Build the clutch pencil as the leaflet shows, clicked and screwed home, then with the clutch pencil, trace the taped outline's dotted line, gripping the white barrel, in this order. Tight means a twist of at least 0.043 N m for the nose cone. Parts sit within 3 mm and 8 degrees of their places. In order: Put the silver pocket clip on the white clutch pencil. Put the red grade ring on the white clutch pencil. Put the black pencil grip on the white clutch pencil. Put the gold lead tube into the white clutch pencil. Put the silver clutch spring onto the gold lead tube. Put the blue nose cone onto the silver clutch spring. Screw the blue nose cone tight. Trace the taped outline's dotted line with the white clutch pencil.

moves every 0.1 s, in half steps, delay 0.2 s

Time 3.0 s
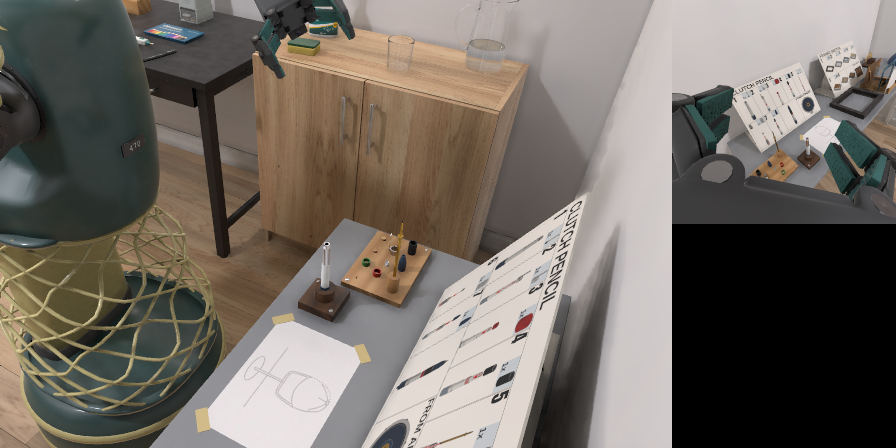C538 R495570447541524412414543471112e408486424

hold
B495500500
B482500500
B467500500
B457500500
B457500500
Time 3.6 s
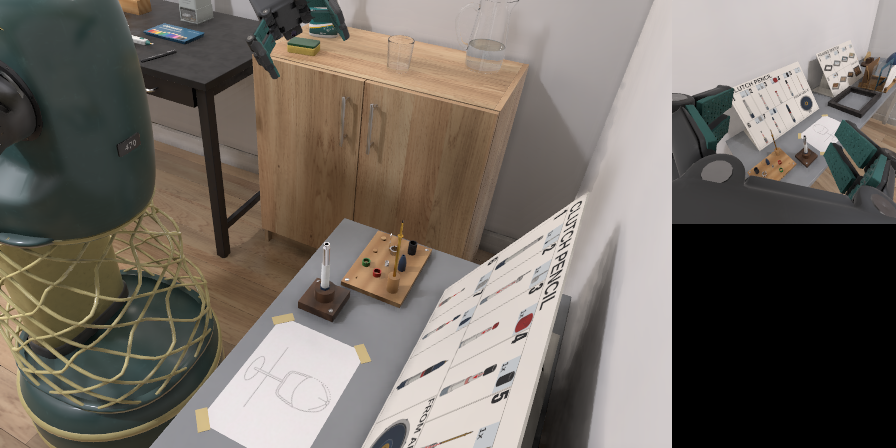C538 R491571449541524412414542471112e404486425

B465500500
B479500500
hold
hold
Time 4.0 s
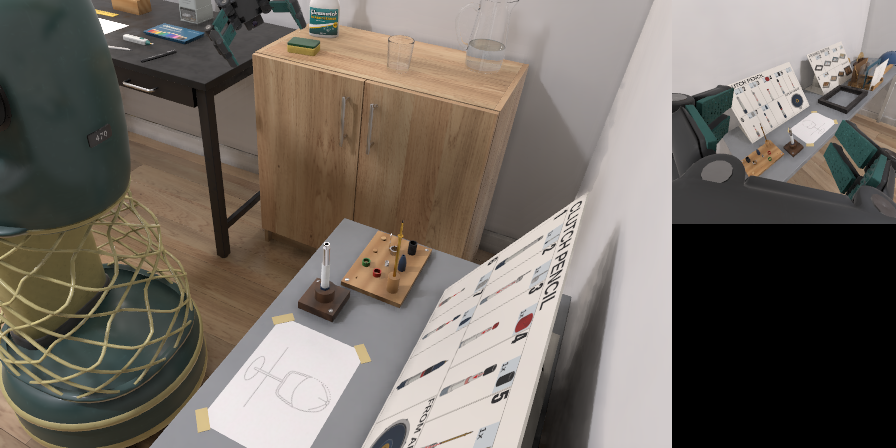C538 R475570456541523412414543471112e389485432

hold
hold
hold
hold
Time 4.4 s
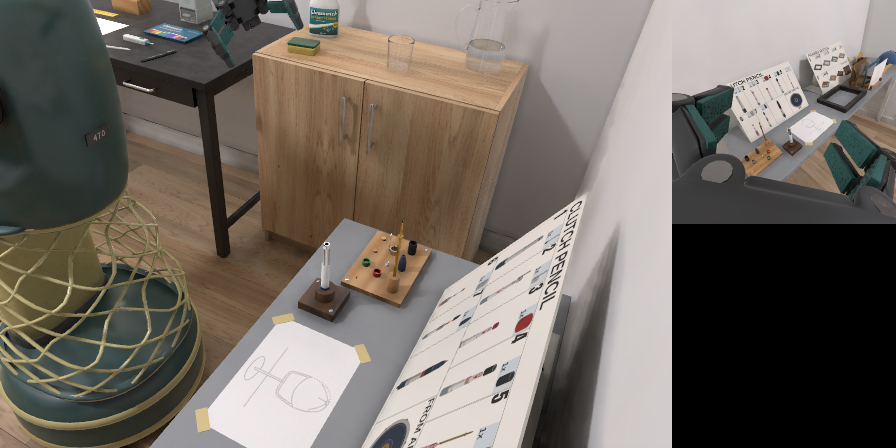C538 R475570456541524412414543471112e387486433

R506506493502496504500
R510512487503492507500
R517524475505486511500
R526536465507478516500
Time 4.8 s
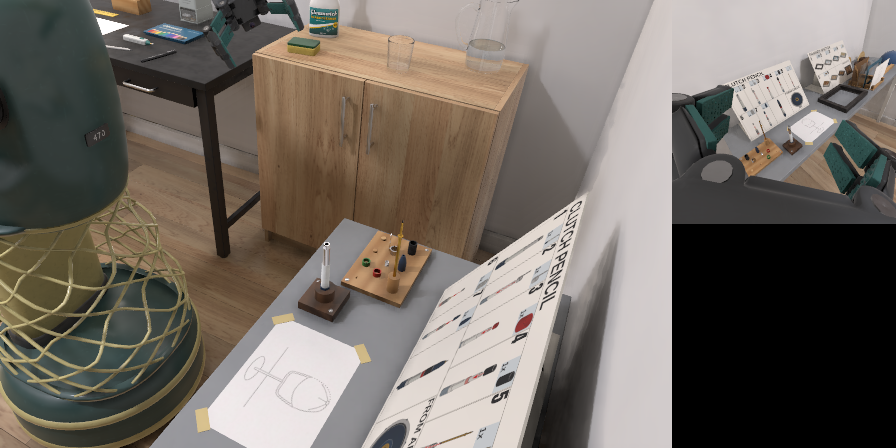C538 R475571455542525413414541470112e387486432

R530542459509474520500e504520415
R529540457507474521500e505524411
R530540459506474519500e501528412
R529542461506472519500e495528415
